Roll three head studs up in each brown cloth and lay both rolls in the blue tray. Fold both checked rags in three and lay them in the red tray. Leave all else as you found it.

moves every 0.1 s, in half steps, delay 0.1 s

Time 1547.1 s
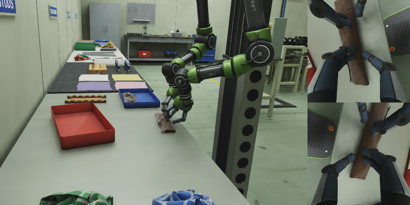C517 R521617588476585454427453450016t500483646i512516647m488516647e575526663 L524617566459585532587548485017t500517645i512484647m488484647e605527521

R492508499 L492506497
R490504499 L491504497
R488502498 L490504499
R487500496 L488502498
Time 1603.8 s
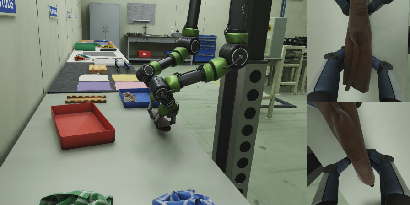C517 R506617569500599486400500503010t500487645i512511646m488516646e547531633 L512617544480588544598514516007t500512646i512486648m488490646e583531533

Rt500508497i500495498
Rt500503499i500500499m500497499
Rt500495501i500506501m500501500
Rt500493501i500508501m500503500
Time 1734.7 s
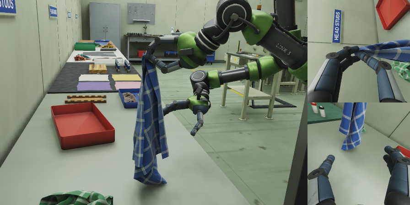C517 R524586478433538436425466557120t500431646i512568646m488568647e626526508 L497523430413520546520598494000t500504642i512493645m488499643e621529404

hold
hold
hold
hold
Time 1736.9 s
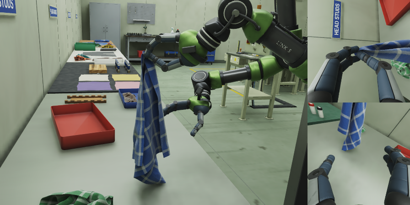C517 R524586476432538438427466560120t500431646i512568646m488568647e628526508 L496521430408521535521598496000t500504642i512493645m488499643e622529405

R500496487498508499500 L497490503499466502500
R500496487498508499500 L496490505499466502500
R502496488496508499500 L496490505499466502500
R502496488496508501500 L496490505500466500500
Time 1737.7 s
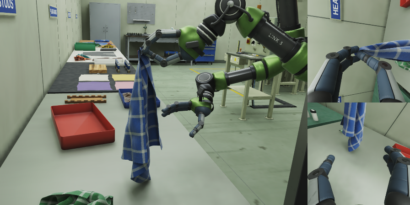C517 R523585472426536443433468567120t500431646i512568646m488568647e631525511 L494519431402520498520598504000t500504642i512493645m488499643e618528407

R500496487498506499500 L496496505500466500500
R501496485498506499500 L496496505500466500500
R500496487496508499500 L494496504500466500500
R502496486496508501500 L494496504500466500500
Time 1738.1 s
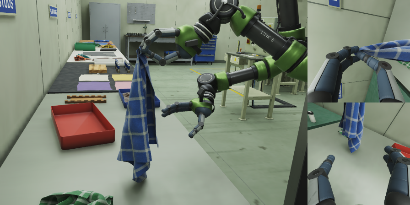C517 R523585470424535445435469570120t500431646i512568646m488568647e632524512 L493519431404521483520598507000t500504642i512493645m488499643e615528409

R502498488497508501500 L494496504500468500500
R502496488497508501500 L497496503500468500500
R500496487497508501500 L497496503499468502500
R500496487497508501500 L495498503500466500500
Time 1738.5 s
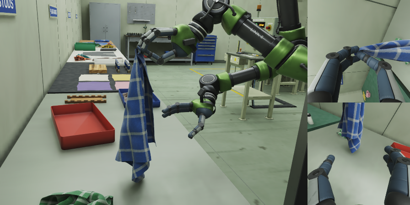C517 R522585469422534448439470573120t500431646i512568646m488568647e634524514 L492518431408521466518598510000t500504642i512493645m488499643e609527413

R501496485498508499500 L494496504500466500500
R502496486498508499500 L494496504500466500500
R502496486496508499500 L494496504500466500500
R502498486 L494496504500466500500
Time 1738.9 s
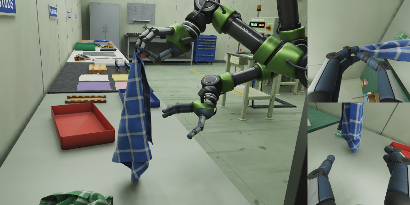C517 R522584467420534451442471576120t500431646i512568646m488568647e634524516 L491518431416521450516598513000t500504642i512493645m488499643e603525418

R502498488497508501500 L495498503500468500500
R502498488497506501500 L495498503500472500500
R501498490497506501500 L497498501500478500500
hold
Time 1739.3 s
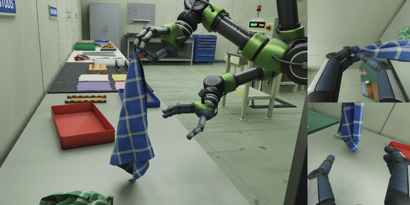C517 R522584465418533454445472579120t500431646i512568646m488568647e635523518 L490518432426521436514598516000t500504642i512493645m488499643e597522423

hold
hold
R503498499
hold
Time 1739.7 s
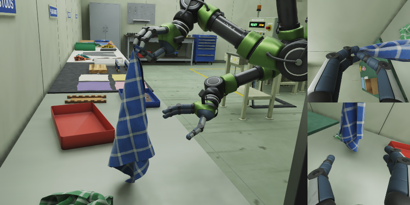C517 R522584464417533455446473580120t500431646i512568646m488568647e635523519 L490518432430520432513598516000t500504642i512493645m488499643e595521424

hold
hold
hold
hold
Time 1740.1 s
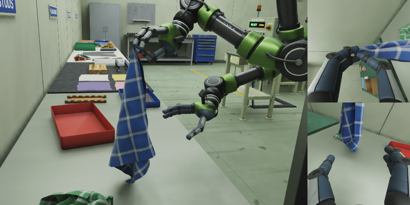C517 R522584464417533455446473580120t500431646i512568646m488568647e635523519 L490518432430521432513598516000t500504642i512493645m488499643e595521424

R503498499
hold
R503498497 L503500497
hold
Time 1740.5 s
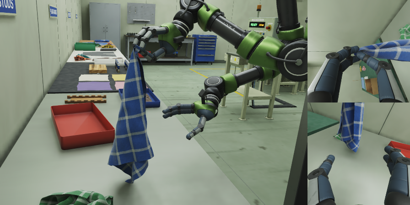C517 R522584464417533455446473580120t500431646i512568646m488568647e635523519 L490518432430521432513598516000t500504642i512493645m488499643e595521424

R503498497
hold
hold
hold
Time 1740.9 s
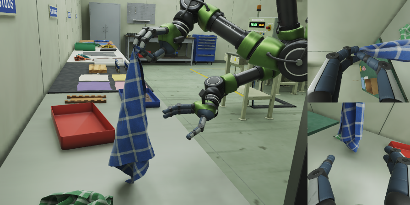C517 R522584464417533455446473580120t500431646i512568646m488568647e635523519 L490518432430521432513598516000t500504642i512493645m488499643e595521424

L503498499
hold
hold
hold
hold
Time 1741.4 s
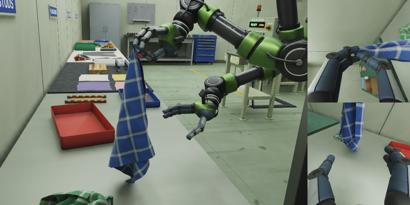C517 R522584464417533455446473580120t500431646i512568646m488568647e635523519 L489518432430521432513598516000t500504642i512493645m488499643e595521424

hold
hold
hold
hold
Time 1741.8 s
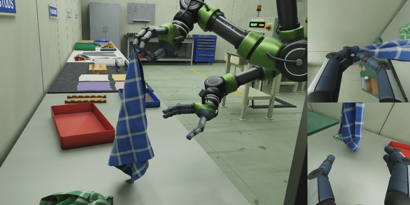C517 R522584464417533455446473580120t500431646i512568646m488568647e635523519 L489518432430521432513598516000t500504642i512493645m488499643e595521424

hold
hold
hold
hold
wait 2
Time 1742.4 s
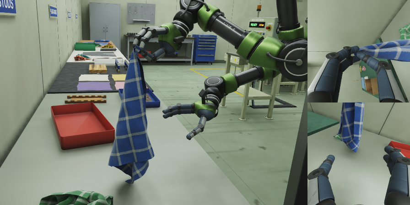C517 R522584464417533455446473580120t500431646i512568646m488568647e635523519 L489518432430521432513598516000t500504642i512493645m488499643e595521424

hold
hold
hold
hold
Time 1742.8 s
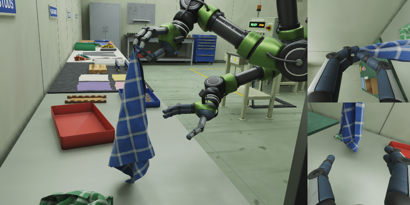C517 R522584464417533455446473580120t500431646i512568646m488568647e635523519 L489518432430521432513598516000t500504642i512493645m488499643e595521424

hold
hold
R500498494501504498500t500504500i500495500m500497500
R497496491500508494500t500512500i500488500m500489500
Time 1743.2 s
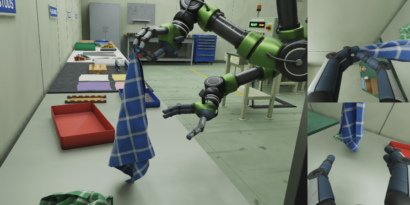C517 R522584464417533455446473580120t500431646i512568646m488568647e635523519 L489518432430521432513598516000t500504642i512493645m488499643e595521424

R493492483499516491500i500488500m500489500
R489490477498520487500t500511500i500488500m500490500
R486488472498524487500t500511500i500488500m500489500
R484486472499526485500t500511500i500488500m500489500
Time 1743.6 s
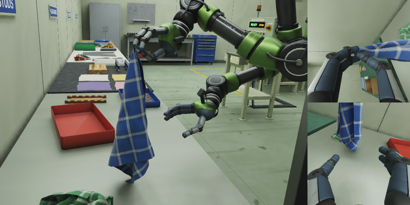C517 R520583462415537461451476584093t500445646i512553647m488556647e634523522 L489518432430521432513598516000t500504642i512493645m488499643e595521424

R484486472497528484500t500511500i500488500m500489500
R482486473497528484500t500511500i500488500m500489500
R482488473496526486500t500511500i500488500m500489500
R482490473496526486500t500511500i500495500m500489500
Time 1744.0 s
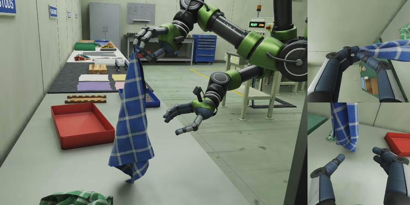C517 R517581458414544474462481591065t500459646i512539647m488542647e631524526 L489518432430521432513598516000t500504642i512493645m488499643e595521424

R482490473497526484500t500505500i500495500m500495500
R482490473497528484500t500504500i500496500m500495500
R479490474496528486500t500503499i500498500m500498499
R479492474493528489500t500510498i500494499m500493499
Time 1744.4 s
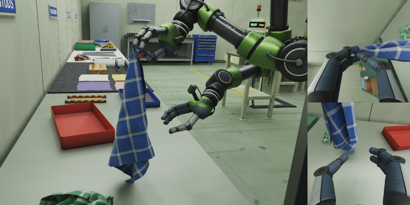C517 R513580454415551487476485596049t500467646i512532647m488534647e624525527 L489518432430521432513598516000t500504642i512493645m488499643e595521424

R478494476492528491500t500503500i500498500m500498500
R478496476490528492500t500498500i500499500m500499500
R478496476490530492500i500501500
R478496478489530494500i500501500
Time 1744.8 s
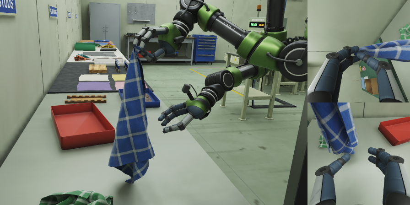C517 R510580451416554496488489599044t500469645i512530646m488531647e619527525 L489518432430521432513598516000t500504642i512493645m488499643e595521424

R478496478489530494500
R475494479489530494500
R475494479489530494500
R475496479489528494500
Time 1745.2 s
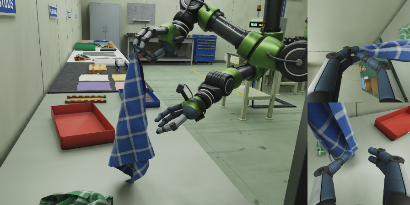C517 R506579448418557506504495600046t500468645i512531646m488531646e613528522 L489518431430521432513598517000t500504642i512493645m488499643e595521424

R478496482491524495500
R484496486493520496500
hold
hold
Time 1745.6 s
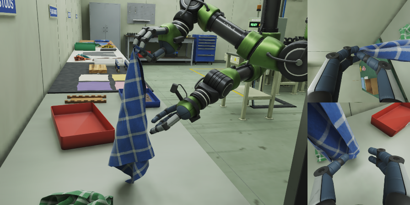C517 R502579445421560514517499599046t500468645i512531646m488531646e608529516 L489518431430521432513598517000t500504642i512493645m488499643e595521424

R500500500
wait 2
L503498499
R503498499
hold
R503498499
R498502499
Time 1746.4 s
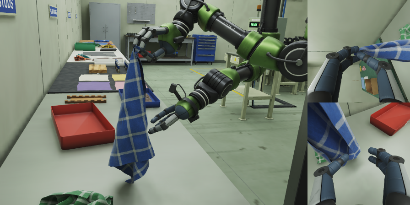C517 R502579445421560515518500598046t500468645i512531646m488531646e607529516 L489518431430521432513598517000t500504642i512493645m488499643e595521424

R493506502
R489510503
R482514504
R480516504
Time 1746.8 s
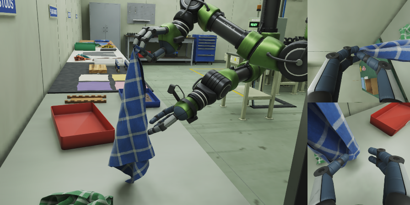C517 R500580446422560515518500598046t500468645i512531646m488531646e606529515 L490518431430521432513598517000t500504642i512493645m488499643e595521424

R478516503
R478518503
R477518505500502500500
R477518505
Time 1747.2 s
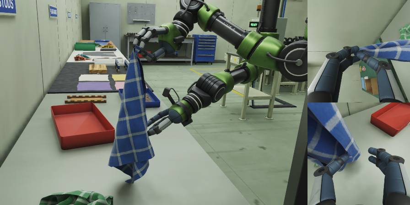C517 R497583446421560515518500598046t500468645i512531646m488531646e605529514 L489518431430521432513598517000t500504642i512493645m488499643e595521424

R477516505
R482514504
R486512504
R491508501
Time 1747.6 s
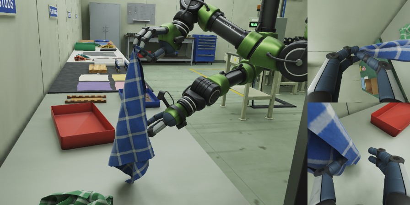C517 R493586447422560515519500598046t500468645i512531646m488531646e603529511 L489518431430521432513598517000t500504642i512493645m488499643e595521424

hold
hold
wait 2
Rt500504500i500495500m500495500
hold
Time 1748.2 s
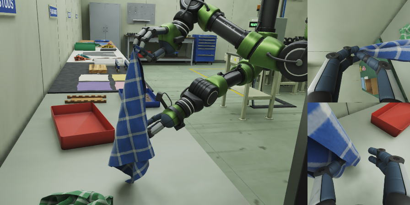C517 R492587447422560515519500598046t500468645i512530646m488531646e602529511 L490518431430521432513598517000t500504642i512493645m488499643e595521424

Rt500504500m500495500
Rt500504500i500496500m500495500
Rt500504500i500496500m500495500
Rt500504500i500496500m500495500
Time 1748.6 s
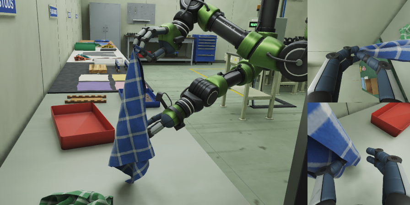C517 R492587447422560515519500598035t500473645i512525646m488525646e602529511 L489518431430521432513598517000t500504642i512493645m488499643e595521424

Rt500504500i500496500m500495500
Rt500504500i500496500m500495500
Rt500504500i500496500m500495500
Rt500504500i500496500m500495500
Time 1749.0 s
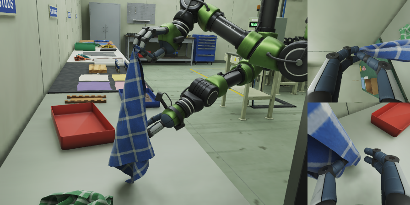C517 R492587447422560515519500598024t500478645i512520646m488519646e602529511 L490518431430521432513598517000t500504642i512493645m488499643e595521424

Rt500504500i500496500m500495500
Rt500504500i500496500m500495500
Rt500504500i500496500m500495500
Rt500504500i500496500m500495500
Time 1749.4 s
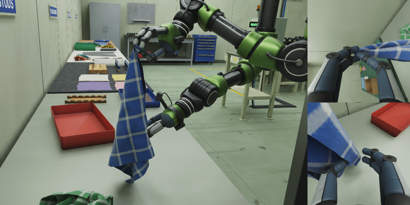C517 R492587447422560515519500598014t500483645i512516646m488513647e602529511 L489518431430521432513598517000t500504642i512493645m488499643e595521424

Rt500504500i500496500m500495500
Rt500504500i500496500m500495500
Rt500504500i500496500m500495500
Rt500504500i500496500m500495500
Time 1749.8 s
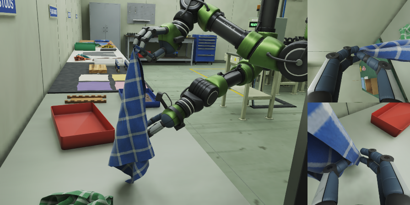C517 R492587447422560515519500598006t500487645i512512646m488508647e602529511 L489518431430521432513598517000t500504642i512493645m488499643e595521424

Rt500504500i500496500m500495500
Rt500504500i500495500m500495500
Rt500504500i500495500
Rt500505500i500495500
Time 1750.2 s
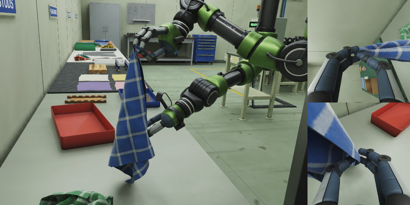C517 R492587447422560515519500598000t500491645i512507646m488504647e602529511 L490518431430521432513598517000t500504642i512493645m488499643e595521424

Rt500506500i500495500
Rt500505498i500497499m500494498
Rt500514493i500489495m500487494
Rt500522487i500483491m500480490
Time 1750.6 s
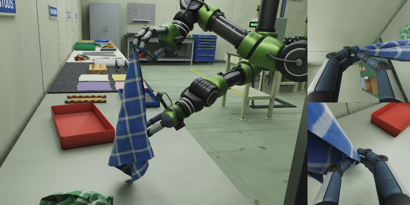C517 R492587447422560515519500598000t500492647i512504647m488504648e602529511 L490518431430521432513598517000t500504642i512493645m488499643e595521424

Rt500525486i500481490m500479489
Rt500524486
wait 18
R504498501503496499500 L503500497
R505498504503492497500 L504502493502502501500
R504496508508484496500 L508506488503506499500
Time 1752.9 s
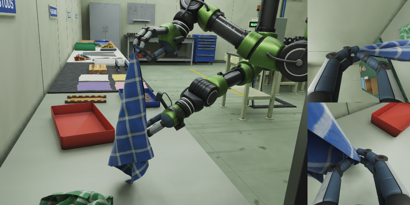C517 R492587447422560515518499598000t500493646i512503647m488503648e602529511 L490518431430521432513598517000t500504642i512493645m488499643e595521424

R505494510510480495500 L510508482503508497500
R505492510513476494500 L511510480503510497500
R505490510513474492500 L511512478503512497500
R505490510513472492500 L513514479505512497500
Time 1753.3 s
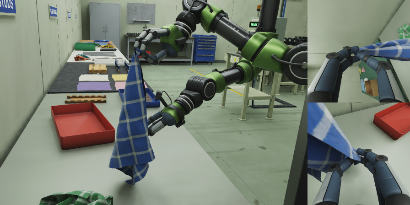C517 R493586449422562510508494599000t500493646i512503647m488503648e603529512 L490520429427523435515597517000t500504642i512493645m488499643e597522422

R504488512513472492500 L513514479505512497500
R504486512513472494500 L513514479505512497500
R503484511513474494500 L511514478504512495500
R503484511515474494500 L511514478504510495500
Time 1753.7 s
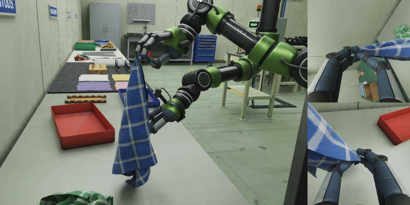C517 R493584451424565503493486599000t500493646i512503647m488503648e605529513 L492522426423525441517597519000t500504642i512493645m488499643e601524418

R503484511515474492500 L512514477504510495500
R502484513515474492500 L514516477503510497500
R501482515515474492500 L514516477503512497500
R501482515517474493500 L514516477503512497500
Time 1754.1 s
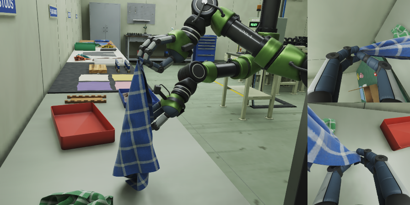C517 R493582453427568497477479595000t500493646i512503647m488503648e605529513 L494525422420529447522596520000t500504642i512493645m488499643e606526414

R501482515520472496500 L514518477504512495500
R501480517521472499500 L514518477504514495500
R500478519523472499500 L514520475504514495500
R499474521525472500500 L514520475503514497500
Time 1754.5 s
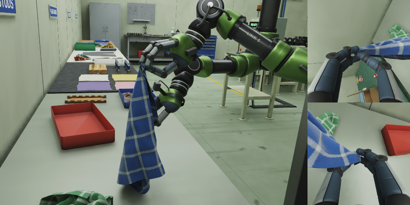C517 R493579455429570494462469587000t500493646i512503647m488503648e604529512 L495528419418532453526595520000t500504642i512493645m488499643e610527411

R499472521527472501500 L514520475503512497500
R501470521527472501500 L516522476504512495500
R501468521527472502500 L516522476504514495500
R501468521525472502500 L516522476504514495500
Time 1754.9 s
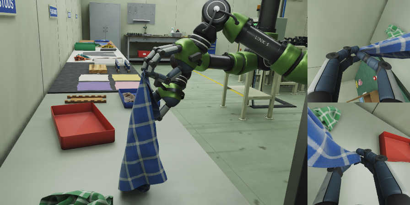C517 R493575458429570493450457575000t500493646i512502647m488503648e602529512 L497532415415535460529594520000t500504642i512493645m488499643e615528408

R500466519525472502500 L517522474504514495500
R501466517525472500500 L516520476503514497500
R499466515527472501500 L516518476503512497500
R500466513527472501500 L515518480503512497500
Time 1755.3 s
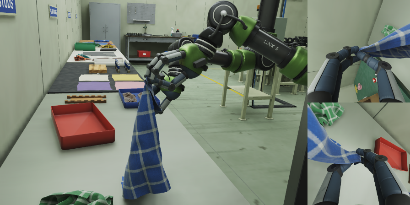C517 R493571461430571492441449562000t500493646i512502647m488503648e601529511 L499535412414537466532593519000t500504642i512493645m488499643e619528407

R501466511524472504500 L515516480504512495500
R501466509523474508500 L513516481504512495500
R502466507520476511500 L512514483504510495500
R503466505518478514500 L514514484501508496500
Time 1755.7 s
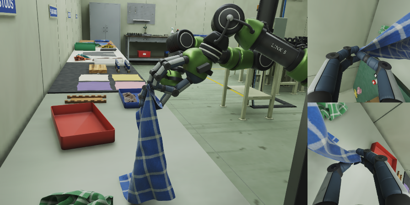C517 R492565463429570490434439544000t500493646i512502647m488503648e599529510 L501538409413541473536591519000t500504642i512493645m488499643e623529405

R503466503518478516500 L514514484501508496500
R503466503517478518500 L514512484501508496500
R503466503515476518500 L512512483501508496500
R503466503515476518500 L511512485502508494500
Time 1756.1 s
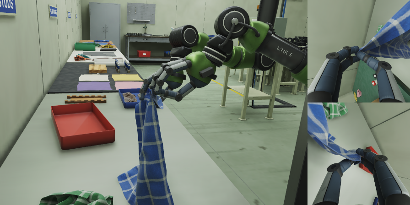C517 R493560463425565488435431532000t500493646i512502646m488503648e600529511 L502540406412542477539590518000t500504642i512493645m488499643e625529405

R503466505515476518500 L511512485502508494500
R503464505515478518500 L511512485502508494500
R503464505516478516500 L511510485501506496500
R501462503518478516500 L511510487501506496500
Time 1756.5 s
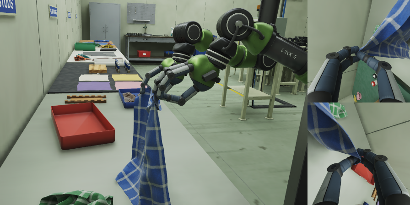C517 R492555464421559483439423518000t500493646i512502646m488503648e602529511 L504542404413545481542589517000t500504642i512493645m488499643e627529404

R501462503517478518500 L513508487501506496500
R501462503517478518500 L512508489502508494500
R501462503515478518500 L512508489502508494500
R504466501514480515500 L509506490
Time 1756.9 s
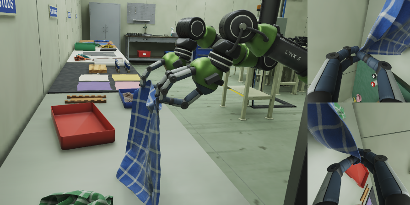C517 R492549464418553479445417504000t500493646i512502646m488503648e603529512 L505544402413547484545588516000t500504642i512493645m488499643e628529404

R504474501511484512500 L507506492501506498500
R502482501
hold
hold
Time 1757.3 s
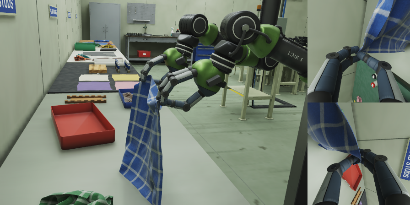C517 R492545464417550475450414494000t500493646i512502646m488503648e604529512 L506545401413549487547587515000t500504642i512493645m488499643e628529404

R502498501
hold
L504498501
hold
